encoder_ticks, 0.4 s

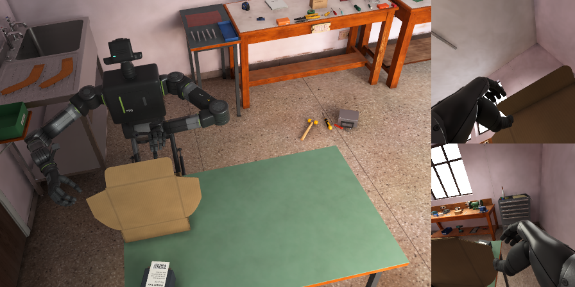R joints 72 53 -48 87 77 -46 51, 645 -248 353, 32 70 -64, 95 -23 22, 44, tips 15 17 124, 21 76 125, 4 77 125, -12 77 122, -28 78 110. L joints 88 37 -95 127 -30 -93 97, 529 84 398, 97 -3 -24, -24 -5 -97, 46, tips 15 -17 124, 21 -77 126, 4 -79 125, -13 -78 122, -27 -80 109. Torso joints 289. Base. Camera 1712 236 1499, -73 7 -68, 17 98 -8
2869,2651,1497,3035,2920,1530,2633,44,15,17,124,21,76,125,4,77,125,-12,77,122,-28,78,110,3049,2466,971,3491,1702,995,3147,46,15,-17,124,21,-77,126,4,-79,125,-13,-78,122,-27,-80,109,289,0,0,2048

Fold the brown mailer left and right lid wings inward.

2869,2651,1497,3034,2920,1529,2632,44,15,17,124,21,76,125,4,77,125,-12,77,122,-28,79,109,3078,2650,1037,3560,1917,1171,3242,44,15,-17,124,21,-76,125,4,-76,125,-13,-77,122,-27,-79,109,289,0,0,2048
